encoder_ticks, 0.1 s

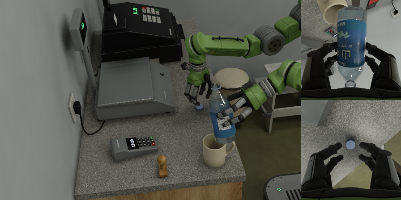R joints -15 13 48 48 54 -141 -151, 569 -69 64, 0 0 -100, -77 -64 0, 43, tips 18 -29 146, 18 29 146, -18 29 146, -18 -29 146. L joints -3 -26 31 127 146 80 50, 536 216 212, 89 12 -44, 7 92 40, 61, tips 18 39 146, 18 -37 146, -18 -37 146, -18 38 146. Torso joints 829. Camera 728 1113 1031, 3 -78 -62, -99 6 -11
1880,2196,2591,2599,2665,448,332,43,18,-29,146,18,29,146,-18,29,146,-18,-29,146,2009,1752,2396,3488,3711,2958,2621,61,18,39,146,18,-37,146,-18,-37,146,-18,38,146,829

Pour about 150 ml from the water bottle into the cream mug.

1881,2195,2591,2602,2664,450,331,43,18,-30,146,18,30,146,-18,30,146,-18,-30,146,2099,1739,2381,3478,3749,2912,2512,46,18,17,142,18,-4,137,-18,-5,137,-18,5,137,829
